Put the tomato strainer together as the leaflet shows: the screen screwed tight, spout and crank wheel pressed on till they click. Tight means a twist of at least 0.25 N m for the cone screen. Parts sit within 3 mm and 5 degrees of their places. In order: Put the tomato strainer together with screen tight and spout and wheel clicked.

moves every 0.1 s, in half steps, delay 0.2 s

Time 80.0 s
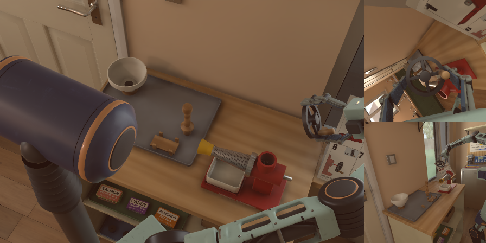C555 R593770435437565542542575448107e580707342

R503518405504508532500
R501534403503506534500
R501550413503506534500
R500570430503508534500
R500584447504508532500
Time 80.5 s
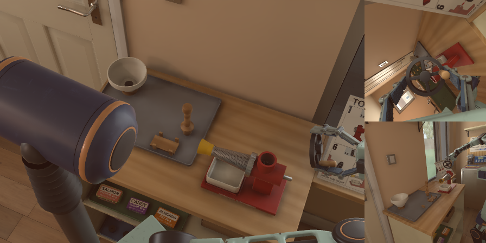C555 R594776412425544550516585450107e584714324

R492592463504508532500
R484590474503508531500e498608492
R471568490503506524500
R464540502501504516500
R475516505500502507500
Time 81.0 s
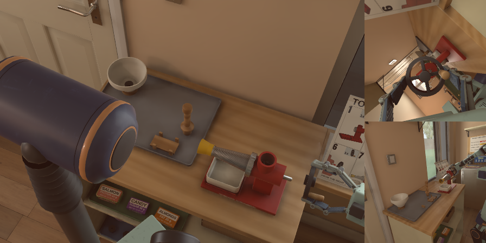C555 R591799400420518557486587453107e585740317

R492504502
hold
hold
R494498505
R489498509501500498500
